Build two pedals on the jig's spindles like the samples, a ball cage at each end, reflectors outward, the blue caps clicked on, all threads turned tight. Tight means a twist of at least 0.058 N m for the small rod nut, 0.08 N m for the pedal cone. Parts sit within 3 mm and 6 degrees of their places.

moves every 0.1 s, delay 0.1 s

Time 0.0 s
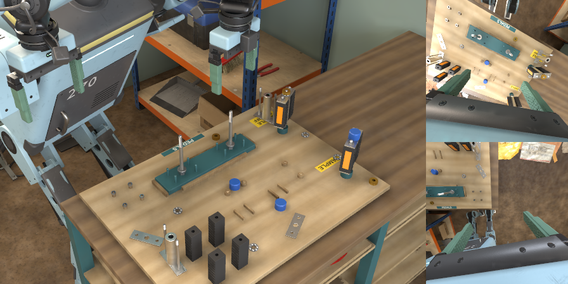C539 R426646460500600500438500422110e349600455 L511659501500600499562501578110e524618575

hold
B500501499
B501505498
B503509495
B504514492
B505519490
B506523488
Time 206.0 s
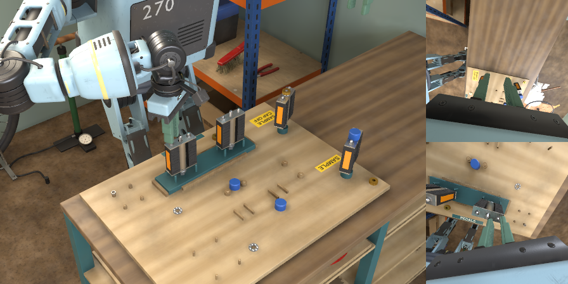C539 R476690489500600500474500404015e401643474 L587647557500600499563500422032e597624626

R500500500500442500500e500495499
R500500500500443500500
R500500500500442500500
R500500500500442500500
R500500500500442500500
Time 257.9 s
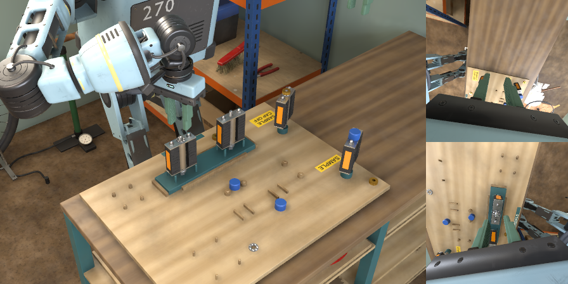C539 R481683493501600501415500552030e408645473 L587647557500600499563500422032e597625626

R500499500e502503497 L500499500e502502498
Re504507494 L500499500e504503498
R500500500e505511493 Le505503498
Re506510492 Le505500499
Re507511492 Le504500499
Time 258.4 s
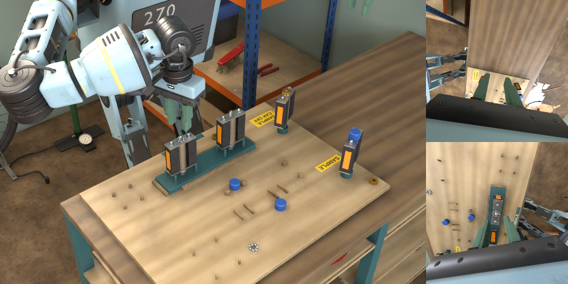C539 R481684493501600501415500552030e409648471 L587647557499600500563500422032e598626625

R500499500e508514492 Le504502498
Re509514491 L500497500e503501498
Re510515491 Le502501498
Re510514492 Le501501499
Re510513493 Le500501499
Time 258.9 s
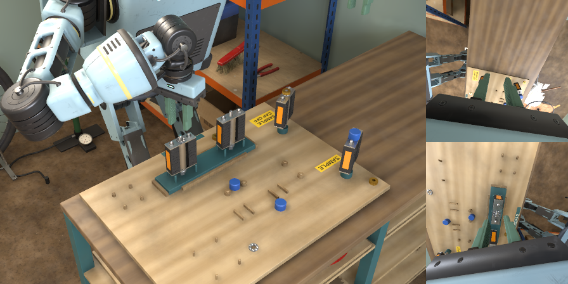C539 R481683493501600501415500552030e413655467 L587646557499600500563500422032e600626624

Re510513493 L500500500e499501499
R501500500e510513494 Le498501499
Re509511495 L500500500e498501500
Re506507496 Le497501500
R500501500e504504496 Le497501500
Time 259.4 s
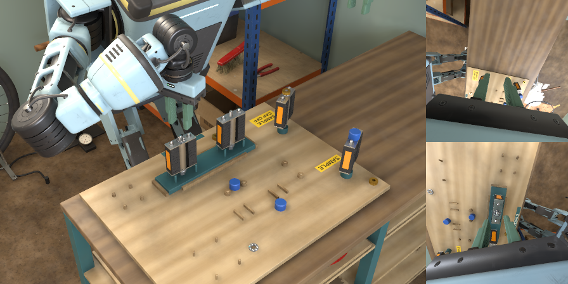C539 R481683493501600501415500552030e418662464 L587646557499600499563500422032e600627624

R500501500e503502497 Le497501499
Re502502497 L500501500e497501499
R500501500
Re501501499 Le499501500
hold
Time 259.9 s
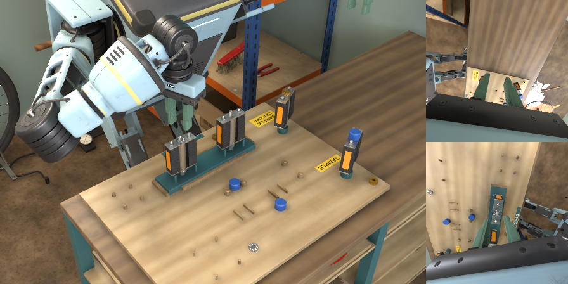C539 R481683493501600501415500552030e419664462 L587646557499600499563500422032e598628624

hold
hold
hold
R505505492500503500503e498497500
R513510482500507500500e497492500
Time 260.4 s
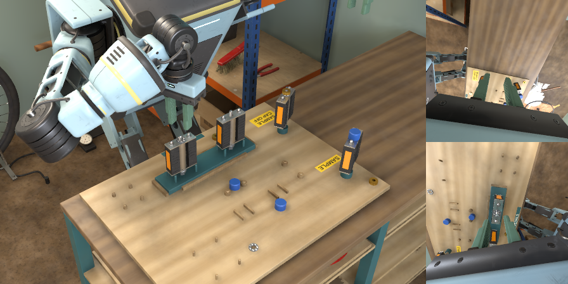C539 R481683493501600501415500552030e419664462 L587646557499600499563500422032e598628624

R523516469500512500500e497484500
R531521458500516500500e501480500
R536525449500518500500e511486500
R537526448500519500500e521498500
R538526447499520500500
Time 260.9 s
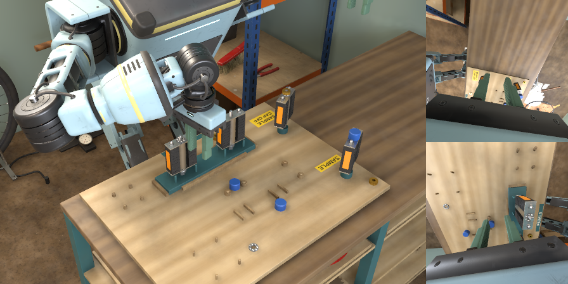C539 R494692475500600502429499570033e420657462 L587646557499600499563500422032e598628624

R539527447499520500500
R538528449499519500500
R536528452499518500500
R531528459499515500500e537508509
R523527470499511499500e530507508
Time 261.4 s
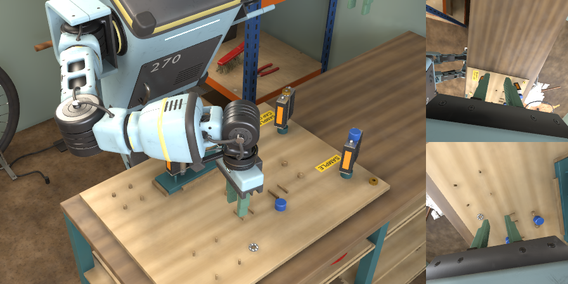C539 R514706448500600502458498591033e439661463 L587646557499600499563500422032e598628624

R513523483499507499500
R506518493
R503509498
R501503500500500500500
hold
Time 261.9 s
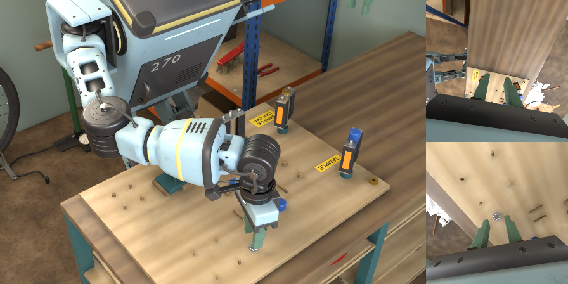C539 R521716439501600501468499595033e448665466 L587646557499600499563500422032e598628624

hold
R501506500
R501512500
R501516501
R501514500
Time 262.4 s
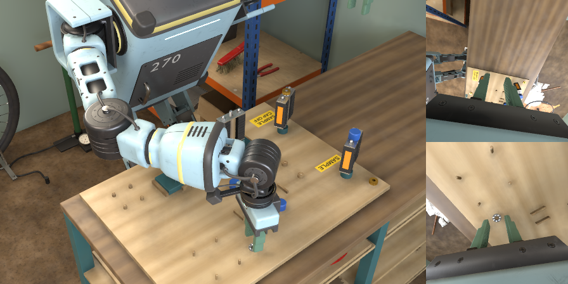C539 R521719439500600501468499595033e449666466 L587646557499600499563500422032e598628624

R500511500
R500507500
hold
hold
R500501500499500500495
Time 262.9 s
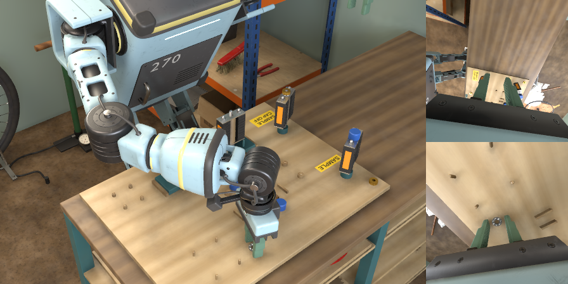C539 R521723439500600501468499595033e449669467 L587646557499600499563500422032e598628624

hold
R500501500500500500495
R500501500500500500495
R500501500500500500495
R500501500500500500495
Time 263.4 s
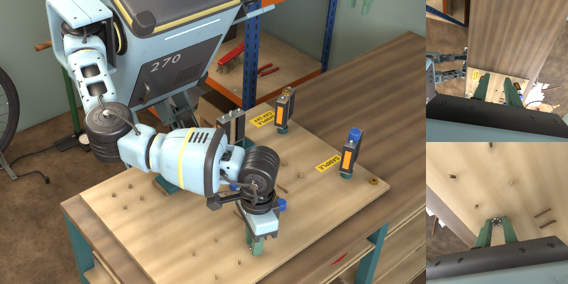C539 R521723439500600500468500595022e449669467 L587646557499600499563500422032e598628624

hold
R500501499500500500495
hold
R500501500500500500495
R500501500500500500504
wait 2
R500493504500498500500
R499483511500496500500
R496473527500489500500
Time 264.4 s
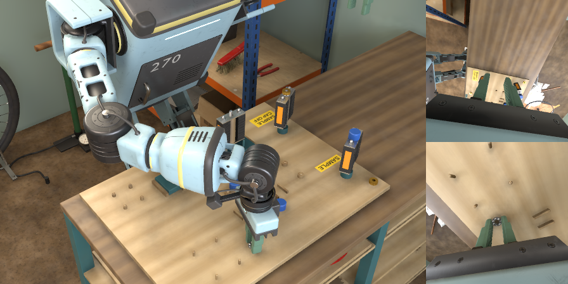C539 R521722440501600500466500594020e448668466 L587647557499600499563500422032e598628624

R493469543500483500500e481487494
R492469554500478500500e483486495
R492470559501476500500e488486496
R492471561501476500500e494487498
R491470561501476501500
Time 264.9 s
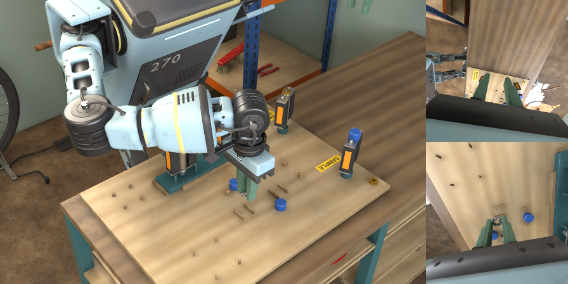C539 R517706466501600500436501577020e440662464 L587647557499600499563500422032e598628624

R491469560501476500500
R491471560501475501500e509480503
R492471559501476501500e512472505
R492472558500477500500e515472507
R493478552500479500500e514473507
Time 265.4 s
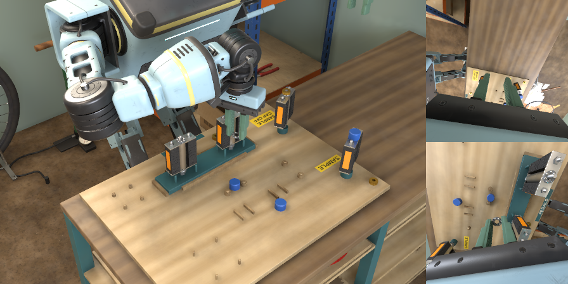C539 R512690497501600500409501542020e443652465 L587646557499600499563500422032e598628624

R494487542501483500500e512478508
R497496528501489500500e510487506
R498505515501494501500
R500503506
hold
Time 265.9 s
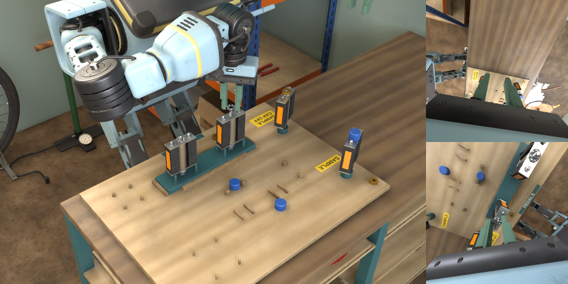C539 R510687513500600500402500520020e448644468 L587646557499600499563500422032e598628624

R500500500
hold
R500500500
R500502503
R501503506
R501504507
R501504506
